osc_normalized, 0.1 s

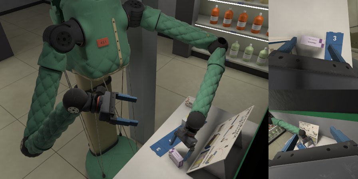R 649 -252 1380, 61 74 -29, 77 -64 -2, 110. L 682 16 931, -9 -43 -90, -98 20 0, 108. Base. Camera 1106 -621 1937, -61 50 -62, 66 75 -4

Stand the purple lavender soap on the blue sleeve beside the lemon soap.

[0.000, 0.000, 0.000, 0.000, 0.000, 0.000, -1.00, -0.006, -0.022, -0.070, 0.000, 0.000, 0.000, -0.97, 0.000, 0.000, 0.000]
